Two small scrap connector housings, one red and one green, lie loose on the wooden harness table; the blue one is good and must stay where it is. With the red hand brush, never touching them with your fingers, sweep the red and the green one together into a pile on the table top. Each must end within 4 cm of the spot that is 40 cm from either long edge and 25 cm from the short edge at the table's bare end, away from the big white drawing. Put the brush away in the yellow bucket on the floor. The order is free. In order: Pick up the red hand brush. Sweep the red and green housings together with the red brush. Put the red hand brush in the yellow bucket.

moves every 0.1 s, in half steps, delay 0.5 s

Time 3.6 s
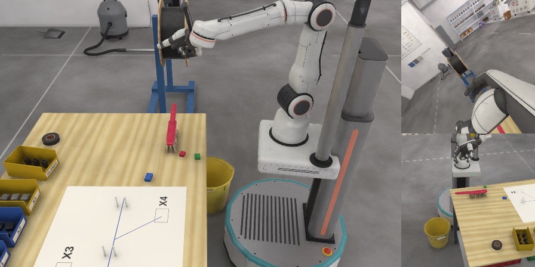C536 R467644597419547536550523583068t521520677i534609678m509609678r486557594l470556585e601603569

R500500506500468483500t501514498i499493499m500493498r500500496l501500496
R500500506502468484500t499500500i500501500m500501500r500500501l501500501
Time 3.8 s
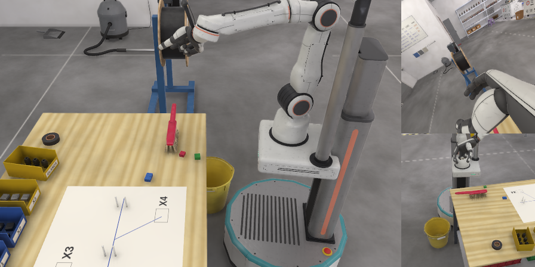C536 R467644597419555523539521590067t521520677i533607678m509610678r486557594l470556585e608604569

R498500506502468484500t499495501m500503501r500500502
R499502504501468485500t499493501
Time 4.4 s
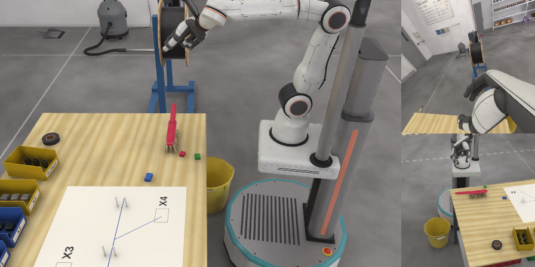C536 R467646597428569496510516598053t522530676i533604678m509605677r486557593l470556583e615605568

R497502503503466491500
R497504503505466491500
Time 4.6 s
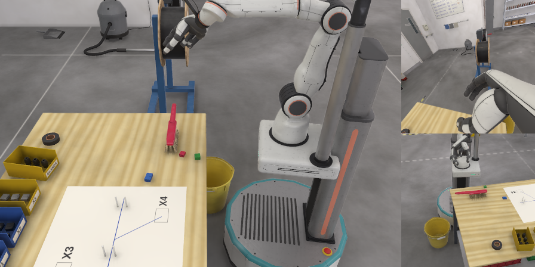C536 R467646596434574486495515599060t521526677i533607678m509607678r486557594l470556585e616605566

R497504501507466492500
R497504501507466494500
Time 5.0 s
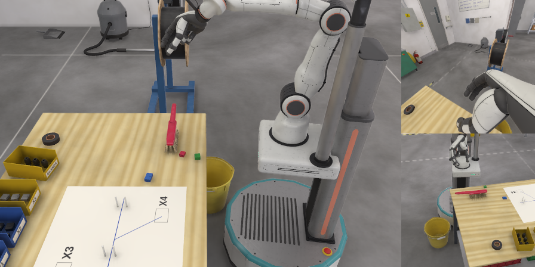C536 R466647596445579474473513595060t521526677i533607678m509607678r486557594l470556585e615605564

R497504501508466496500
R497504501507464498500
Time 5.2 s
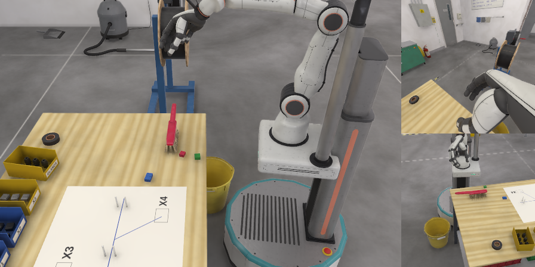C536 R466648596454582468458512590060t521526677i533607678m509607678r486557594l470556585e612605563

R498504499506464500500
R498504499508464501500
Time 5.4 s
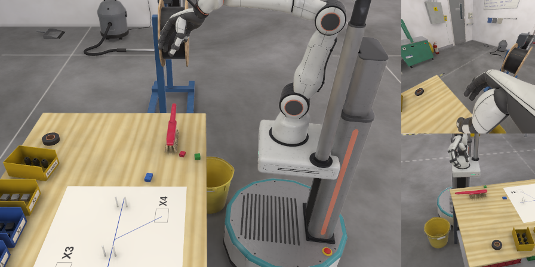C536 R466648596460584464447511584060t521526677i533607678m509607678r486557594l470556585e610604562

R498506499508466501500
R498504499507466503500
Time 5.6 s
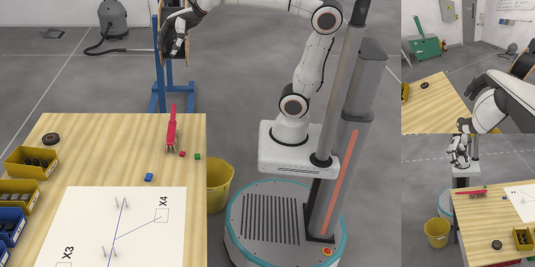C536 R466649595467586462436509576060t521526677i533607678m509607678r486557594l470556585e608604563

R498504499507464503500
R499504497507464503500
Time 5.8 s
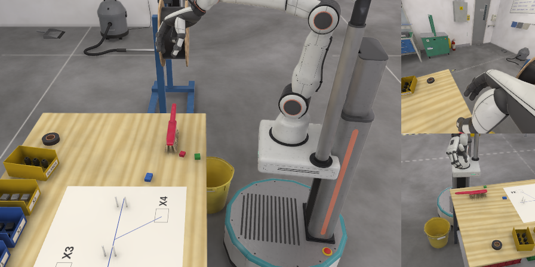C536 R466649595471587460429508570060t521526677i533607678m509607678r486557594l470556585e606604563

R498506499507466505500
R501504498506466507500
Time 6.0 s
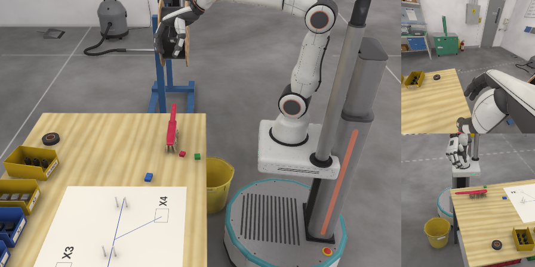C536 R466650595478589459418506557060t521526677i533607678m509607678r486557594l470556585e603603564

R501504498506466507500
R499504497506468507500
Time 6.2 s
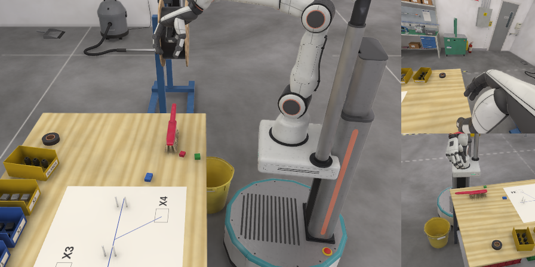C536 R466651595483590460411503545060t521526677i533607678m509607678r486557594l470556585e600603565

R501506498504474506500
R500502500504478506500
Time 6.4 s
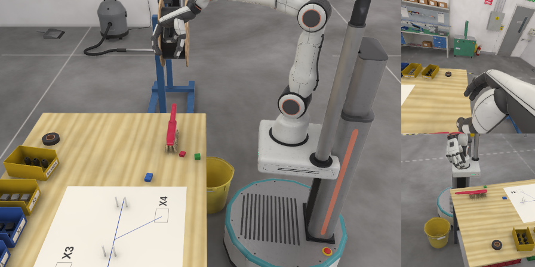C536 R466651595487591461405500532060t521526677i533607678m509607678r486557594l470556585e597603566

R500500500502482505500
R501502498503484503500
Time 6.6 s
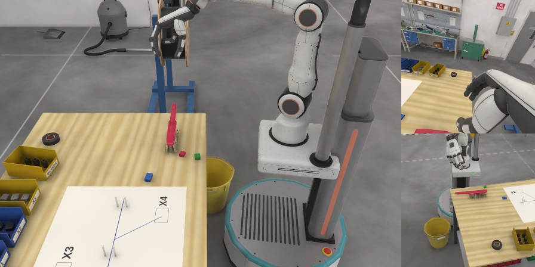C536 R466652594490592462402497519060t521526677i533607678m509607678r486557594l470556585e595603567

R503502499501488503500
R503500499499494502500
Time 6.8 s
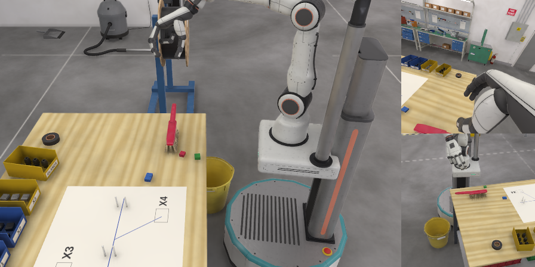C536 R465652594492592463401495509060t521526677i533607678m509607678r486557594l470556585e592603569

hold
hold
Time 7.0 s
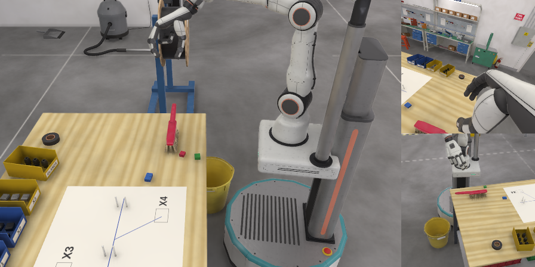C536 R465653594493593463400493501060t521526677i533607678m509607678r486557594l470556585e591603570

hold
hold
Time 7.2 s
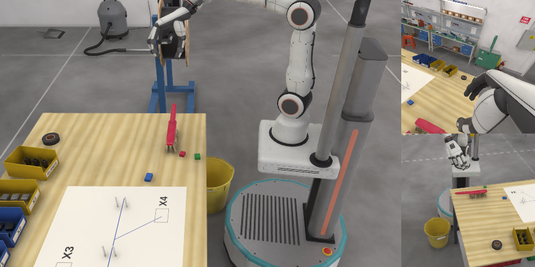C536 R465653594494593464400492496060t521526677i533607678m509607678r486557594l470556585e590603570

R502498501
hold
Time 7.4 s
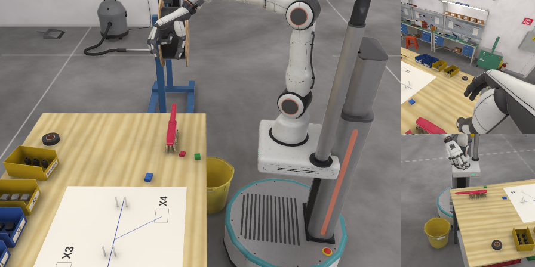C536 R465653594493593464400491496060t521526677i533607678m509607678r486557594l470556585e590603570

R504498501
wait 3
R500502500
R500510500e500512500
R503520499e500524500
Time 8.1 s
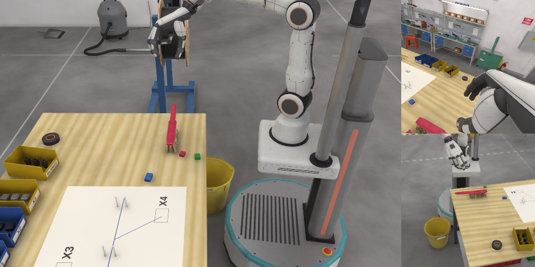C536 R466653594493593464400491496060t521526677i533607678m509607678r486557594l470556585e590603570

R503530499e500534500
R502540501e500538500
R500548500e500540500
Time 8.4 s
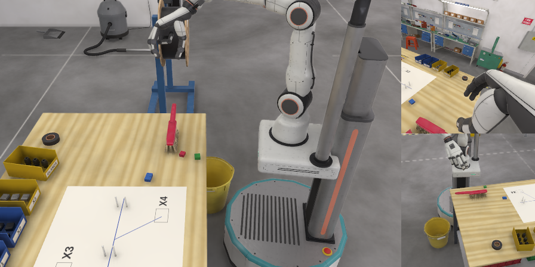C536 R466653594493593464400491496060t521526677i533607678m509607678r486557594l470556585e590603570

R502548501e500540500
R502542501e500540500
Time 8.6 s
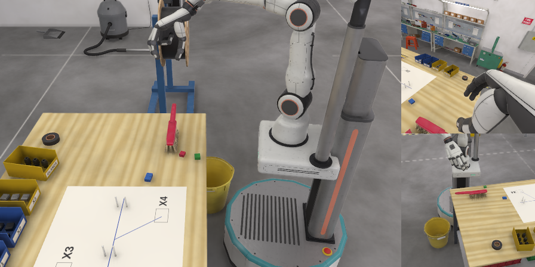C536 R466656594494593464400491496060t521526677i533607678m509607678r486557594l470556585e590606570

R502538501e500540500
R502538501e500540500
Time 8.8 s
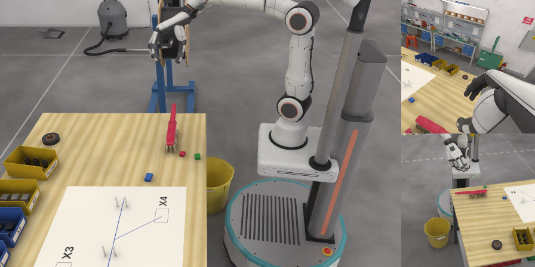C536 R466660594493593464400491495060t521526677i533607678m509607678r486557594l470556585e590610570

R503540499e500540500
R501536498e500540500
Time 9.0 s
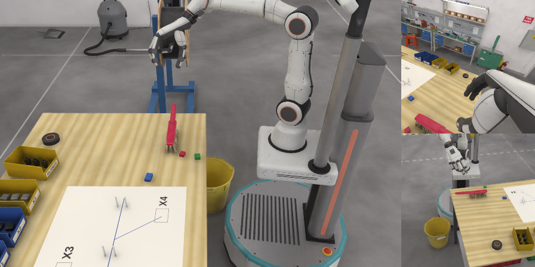C536 R466666594494593464400491495060t521526677i533607678m509607678r486557594l470556585e590614570

R500538500e500540500
R502536501e500540500
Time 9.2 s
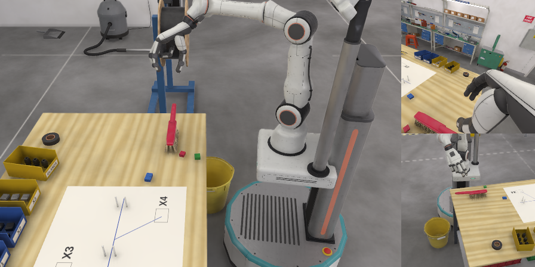C536 R466670594493593464400491496060t521526677i533607678m509607678r486557594l470556585e590619570

R502538501e500540500
R502540501e500540500
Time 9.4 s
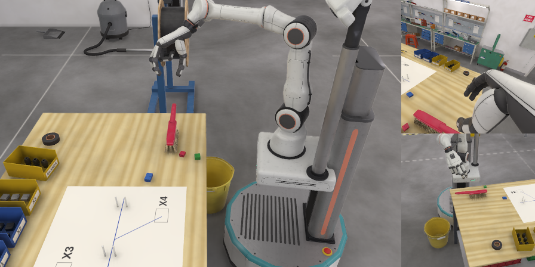C536 R466675594493593464400491496060t521526677i533607678m509607678r486557594l470556585e590623570

R502540501e500540500
R502538501e500540500
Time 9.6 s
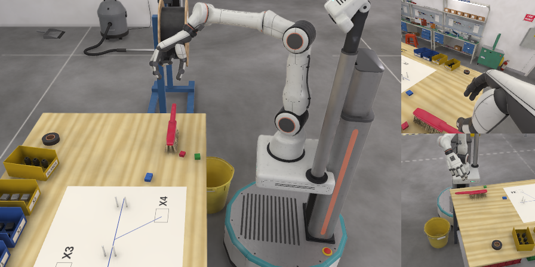C536 R466679594493593464400491496060t521526677i533607678m509607678r486557594l470556585e590628570

R501538498e500540500
R501538498e500540500
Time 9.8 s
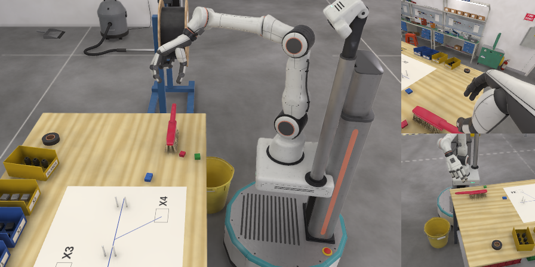C536 R466683594493593464400491496060t521526677i533607678m509607678r486557594l470556585e590632570

R502538501e500540500
R502538501e500540500
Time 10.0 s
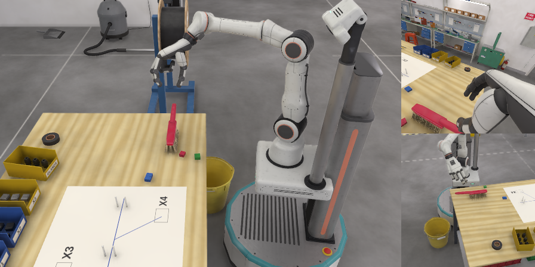C536 R466688594493593464400491496060t521526677i533607678m509607678r486557594l470556585e590637570

R502534501e500540500
R502526501e500540500
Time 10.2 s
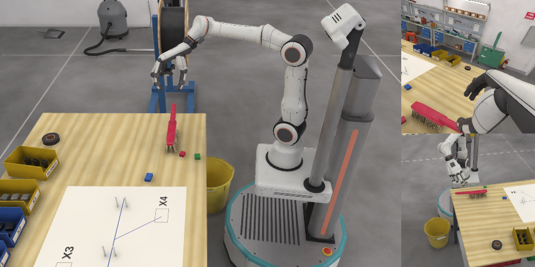C536 R466693594493593464400491496060t521526677i533607678m509607678r486557594l470556585e590641570

R502516501e500530500
hold
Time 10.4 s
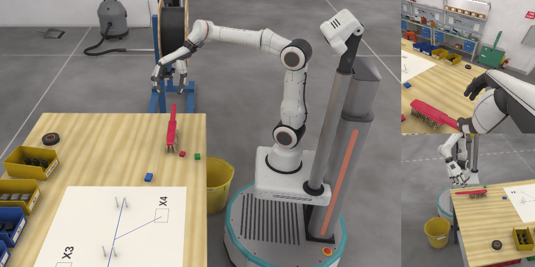C536 R466697594493593464400491496060t521526677i533607678m509607678r486557594l470556585e590646570

hold
hold
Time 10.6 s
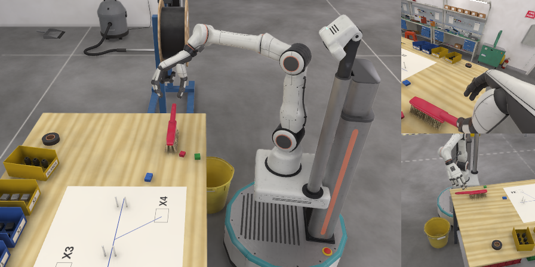C536 R466701594493593464400491496060t521526677i533607678m509607678r486557594l470556585e590650570

hold
hold
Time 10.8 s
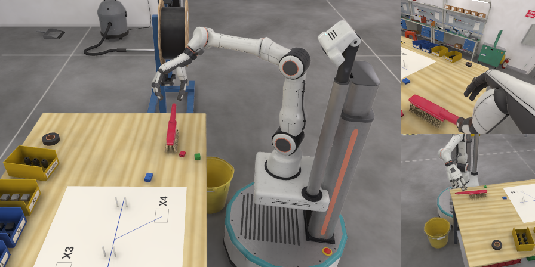C536 R466703594493593464400491496060t521526677i533607678m509607678r486557594l470556585e590654570

R505514493t500504500i500498500m500497500
R509530486i500499500m500498500
